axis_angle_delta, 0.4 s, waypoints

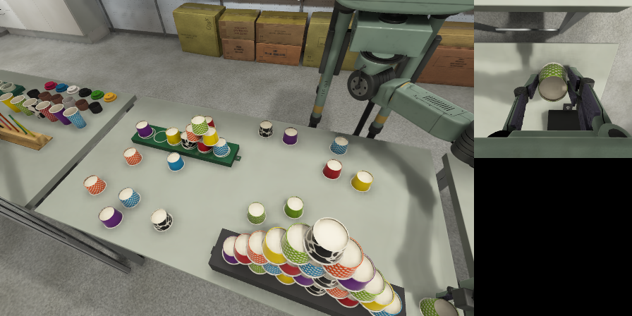R 852 219 858, 0 0 -100, 100 -1 0, 52. Base. Camera 1037 -183 1517, -57 -25 -78, -33 94 -7

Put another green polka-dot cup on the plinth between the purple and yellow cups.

position: -0.8 -0.5 1.6; gripper: 5.1
base: 0.0 0.0 0.0
